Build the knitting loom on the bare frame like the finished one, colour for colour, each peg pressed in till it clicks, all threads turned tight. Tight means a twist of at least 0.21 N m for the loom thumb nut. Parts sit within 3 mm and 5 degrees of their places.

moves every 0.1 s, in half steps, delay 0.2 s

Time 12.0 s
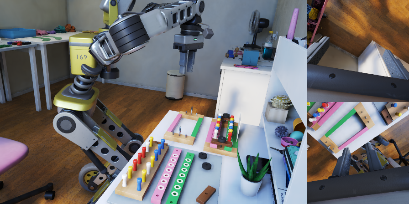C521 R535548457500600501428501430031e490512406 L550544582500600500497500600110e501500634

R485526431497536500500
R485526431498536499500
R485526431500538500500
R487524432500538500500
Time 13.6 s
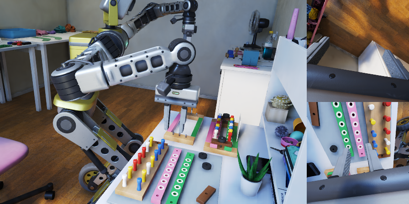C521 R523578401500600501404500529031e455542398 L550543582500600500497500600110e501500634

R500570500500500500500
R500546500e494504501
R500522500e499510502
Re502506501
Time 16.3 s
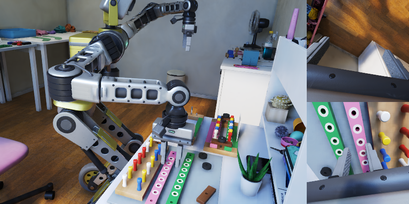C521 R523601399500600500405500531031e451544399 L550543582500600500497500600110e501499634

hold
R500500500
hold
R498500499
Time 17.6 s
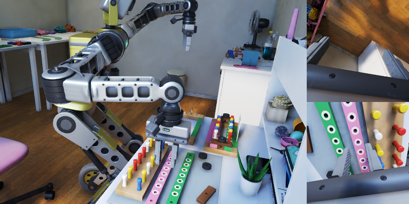C521 R518597390500600500405500531031e447546400 L550543582500600500497500600110e501499634

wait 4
R502500501
hold
hold
hold
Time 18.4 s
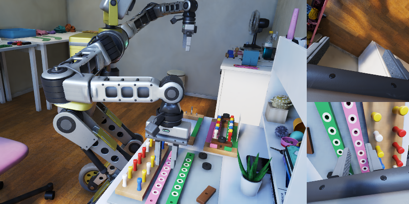C521 R518597390500600500405500531031e447546400 L550543582500600500497500600110e501499634

R500514500
R500530500e502508501
R501538498
R501536498
R500530500
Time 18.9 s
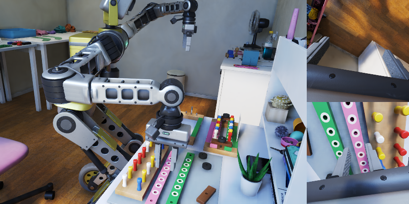C521 R518600390500600500405500531031e447546400 L550544582500600500497500600110e501499634

R500522500
hold
hold
R500500500500500500469
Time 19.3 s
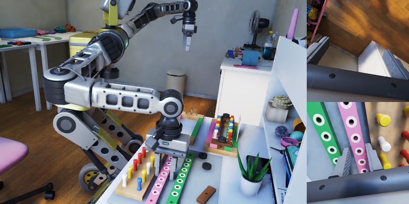C521 R519606390500600500405500531031e447546400 L550544582500600500497500600110e501499634

hold
hold
hold
hold
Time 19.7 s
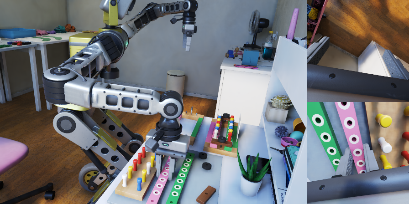C521 R519607390500600500405500531023e447546400 L550544582500600500497500600110e501499634

hold
R500476500
R499450504
R505432528
R512432552e511502498
R518456579
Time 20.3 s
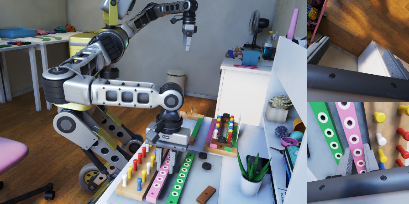C521 R519600391500600500405500531023e447546400 L550544582500600500497500600110e501499634

R521482595
R522496604
R524500605
R522500604503502500500
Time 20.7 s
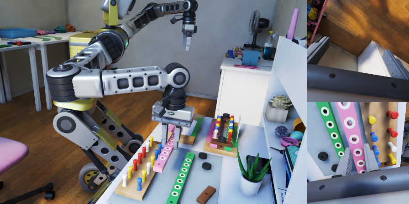C521 R523592409500600499405500531023e451544399 L550544582500600500497500600110e501499634

R522500604
R524500605
R524498605
R523498607e592454516
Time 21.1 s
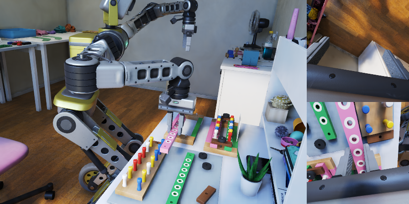C521 R528592432500600500405500532023e462537397 L550543582500600500497500600110e501499634

R524498605e598448525
R522498604500502500500e603448538
R523500602e600454546
R522498597e591462552
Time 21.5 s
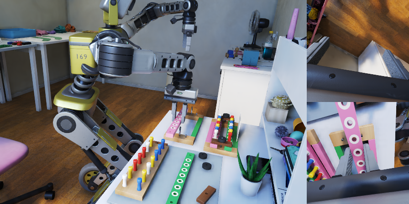C521 R533591454500600500405500532023e483527400 L550543582500600500497500600110e501499634

R520500585e578472553
R514512556e552490537
R506520529e528500520
R505514511
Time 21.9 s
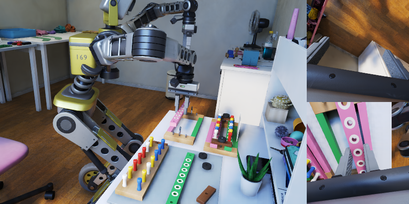C521 R537592474500600499405500532023e503518412 L550544582500600500497500600110e501500634

hold
R500500500
hold
R500502500
R500516497
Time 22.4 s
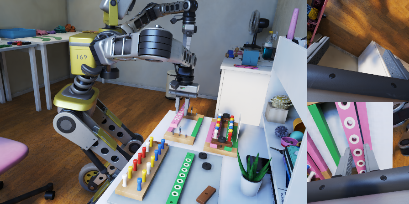C521 R538594476500600500405500532023e507518415 L550544582500600500497500600110e501500634

R500530497
R501532498
R500526500
R500524500
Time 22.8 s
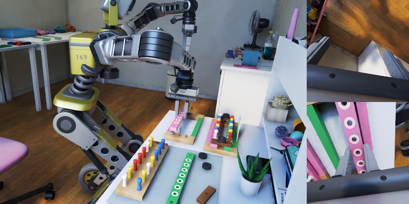C521 R538599476500600500405500532023e508520415 L550544582500600500497500600110e501500634

R500522500
R500514500
hold
hold
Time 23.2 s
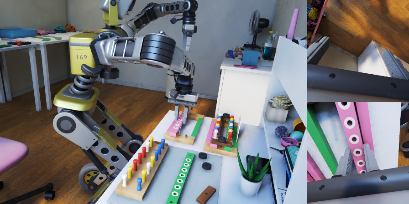C521 R538603476500600500405500532024e509522415 L550544582500600500497500600110e501500634

R500502500500500500512
hold
hold
hold
R499486494
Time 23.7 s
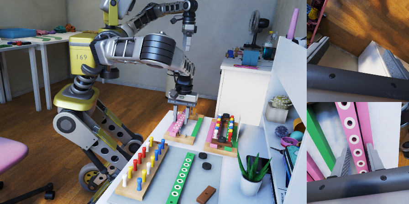C521 R538604476500600500405500532036e509522415 L550544582500600500497500600110e501500634

R499464487
R498456462
R494468425
R493484399
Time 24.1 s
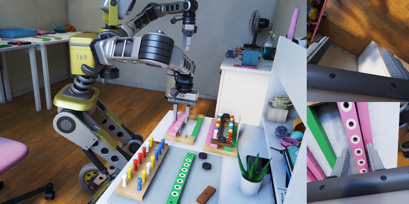C521 R538600475500600500405500533036e507521414 L550544582500600500497500600110e501500634

R493494392
R492498389
R491498388
R492496389
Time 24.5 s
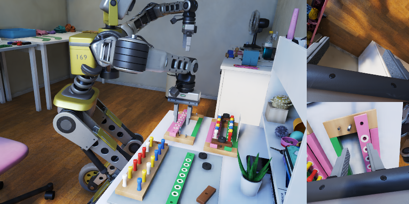C521 R536595455500600500405500532036e489526403 L550544582500600500497500600110e501500634

R492496389
R492498389
R492498389
R492498389
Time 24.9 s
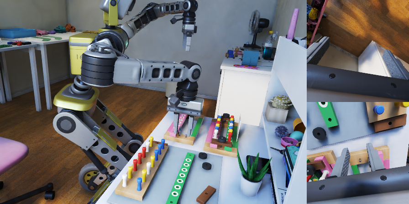C521 R534595431500600500405500532036e471533398 L550544582500600500497500600110e501500634

R492496389
R492496394
R493498402
R495504423e496508502
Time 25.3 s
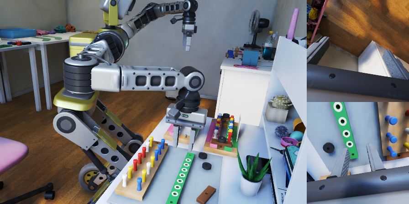C521 R532594407500600500405500533036e461537397 L550544582500600500497500600110e501500634

R497516452
R499518477
R500510493
hold
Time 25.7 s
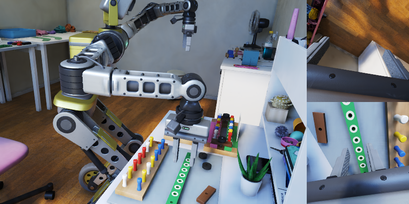C521 R531595390500600500405500532036e459539397 L550543582500600500497500600110e501500634

R502500501500502500500
hold
hold
R500514500
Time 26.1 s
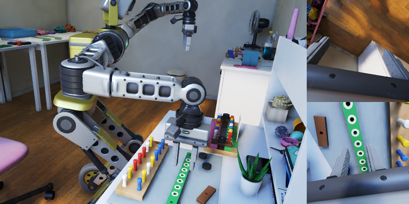C521 R531597389500600500406500533036e459538397 L550544582500600500497500600110e501500634

R500528500
R500536500
R499536502
R499530502
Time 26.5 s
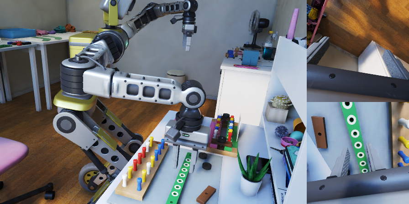C521 R531600389500600500406500533036e460538397 L550544582500600500497500600110e501500634

R500522500
R501512498
R500504500
hold
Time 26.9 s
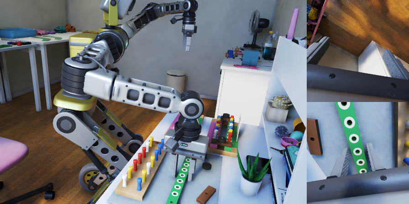C521 R531606390500600500406500533036e460538397 L550544582500600500497500600110e501500634

R500500500500500500465
R500500500
hold
hold
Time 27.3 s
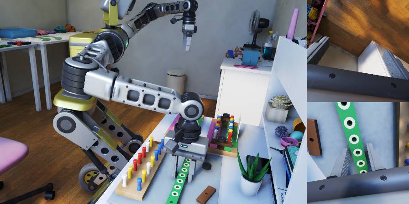C521 R531607390500600500406500533033e461538397 L550544582500600500497500600110e501500634

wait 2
R500474503
R504448512
R509440543
R516448575
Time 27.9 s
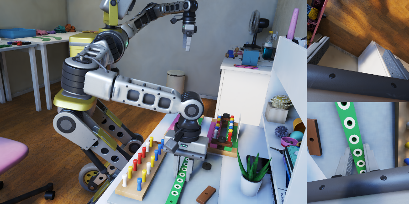C521 R531605390500600500406500533024e460538397 L550544582500600500497500600110e501500634

R521468595
R524488605
R524496608
R523496609
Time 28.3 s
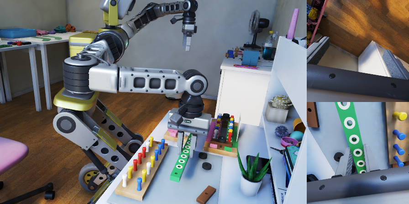C521 R534594404500600500406500533024e462537397 L550544582500600500497500600110e501500634

R523498609
R521498608e568468514 Le500500500
R523498607
R524496608
